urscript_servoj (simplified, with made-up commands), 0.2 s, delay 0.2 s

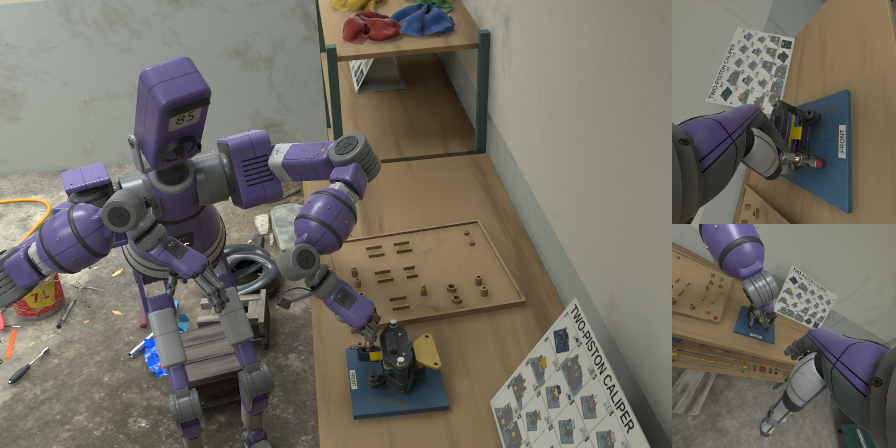R joints 130 42 -65 111 -88 81 -156, 481 -54 1089, 0 1 -100, 67 74 1, 96, tips 15 -12 123, 21 106 124, 4 106 125, -13 107 122. L joints -34 141 57 104 61 -87 81, 575 264 923, -12 40 -91, -92 -38 -5, 5, tips 14 -33 124, 16 -60 125, 7 -44 66, -10 -42 58. Torso joints 344. Base. Camera 1690 -211 2014, -78 30 -55, 40 91 -7
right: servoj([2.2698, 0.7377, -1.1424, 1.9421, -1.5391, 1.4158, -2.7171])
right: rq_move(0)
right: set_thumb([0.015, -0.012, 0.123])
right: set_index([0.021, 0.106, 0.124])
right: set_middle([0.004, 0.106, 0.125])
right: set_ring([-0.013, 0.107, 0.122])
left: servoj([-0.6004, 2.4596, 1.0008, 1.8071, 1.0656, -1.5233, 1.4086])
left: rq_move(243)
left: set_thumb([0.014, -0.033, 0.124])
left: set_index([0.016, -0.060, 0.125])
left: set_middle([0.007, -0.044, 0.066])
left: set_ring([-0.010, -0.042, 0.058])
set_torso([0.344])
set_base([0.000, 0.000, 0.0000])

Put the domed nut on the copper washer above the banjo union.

left: servoj([-0.6110, 2.4615, 0.9939, 1.8075, 1.0551, -1.5163, 1.4218])
left: rq_move(255)
left: set_thumb([0.014, -0.039, 0.123])
left: set_index([0.017, -0.054, 0.123])
